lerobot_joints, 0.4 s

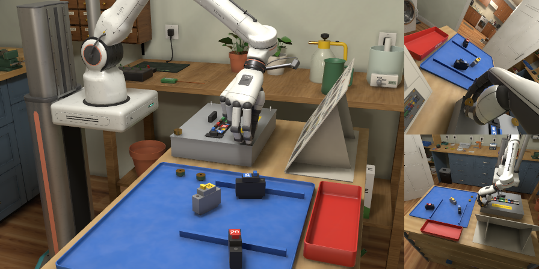R joints 3 33 93 -63 79 96, 636 -165 94, -1 0 -100, -18 -98 0, 18, tips 21 46 176, 34 86 178, 9 85 176, -14 58 81, -31 59 73. Torso joints 578. Base. Camera 953 -1416 599, -32 88 -36, 94 34 -2
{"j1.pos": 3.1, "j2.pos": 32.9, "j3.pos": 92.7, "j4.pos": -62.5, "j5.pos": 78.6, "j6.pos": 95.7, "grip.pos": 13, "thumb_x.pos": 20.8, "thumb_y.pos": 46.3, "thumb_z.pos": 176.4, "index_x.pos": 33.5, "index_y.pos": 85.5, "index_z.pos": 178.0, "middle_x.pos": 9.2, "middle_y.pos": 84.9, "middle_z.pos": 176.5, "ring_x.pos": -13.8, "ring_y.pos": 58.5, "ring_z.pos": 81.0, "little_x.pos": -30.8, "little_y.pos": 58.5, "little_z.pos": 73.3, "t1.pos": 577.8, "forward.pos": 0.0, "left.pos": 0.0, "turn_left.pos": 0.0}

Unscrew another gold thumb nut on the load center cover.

{"j1.pos": 7.5, "j2.pos": 20.9, "j3.pos": 111.8, "j4.pos": -65.0, "j5.pos": 40.1, "j6.pos": 82.9, "grip.pos": 2, "thumb_x.pos": 22.0, "thumb_y.pos": 55.9, "thumb_z.pos": 174.2, "index_x.pos": 32.5, "index_y.pos": 80.2, "index_z.pos": 176.2, "middle_x.pos": 9.0, "middle_y.pos": 82.1, "middle_z.pos": 175.7, "ring_x.pos": -14.8, "ring_y.pos": 60.4, "ring_z.pos": 79.2, "little_x.pos": -30.6, "little_y.pos": 59.0, "little_z.pos": 72.8, "t1.pos": 577.6, "forward.pos": 0.0, "left.pos": 0.0, "turn_left.pos": 0.0}
